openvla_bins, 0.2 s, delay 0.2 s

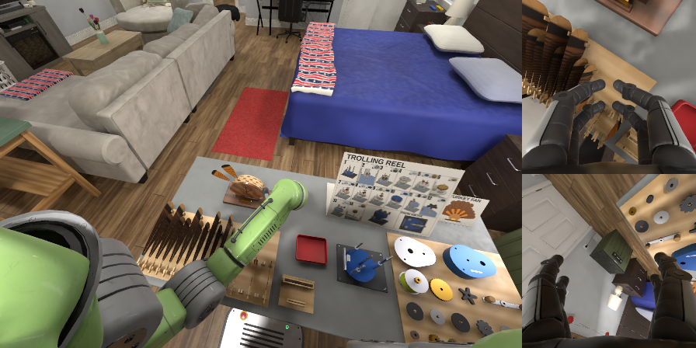R 773 399 369, 64 49 59, -50 -32 81, 126, tips 18 -74 147, 18 74 147, -18 74 147, -18 -74 147. L -2 190 722, -31 54 78, 92 -5 40, 10, tips 19 13 146, 18 -13 147, -18 -13 146, -18 13 147. Base. Head 12 52. Camera 814, 0 -62 -79

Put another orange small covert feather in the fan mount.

128 128 128 128 128 128 255 128 128 128 128 128 128 128 128 128 128 128 128 134 146 123 109 148 135 17 128 127 128 128 130 128 128 129 128 128 127 128 128 128 128 128 128
